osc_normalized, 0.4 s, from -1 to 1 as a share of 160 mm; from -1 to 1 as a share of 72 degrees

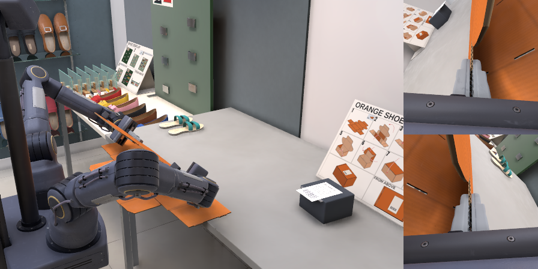R 427 -171 68, 23 95 -21, 69 0 72, 2. L 430 168 68, 21 -95 -21, -69 1 -72, 2. Base. Camera -227 -1323 738, 50 78 -37, 84 -54 -1

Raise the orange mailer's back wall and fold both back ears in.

[0.203, 0.001, 0.131, 0.043, 0.325, 0.021, 1.00, 0.201, -0.005, 0.131, -0.037, 0.331, -0.025, 1.00, 0.000, 0.000, 0.000]
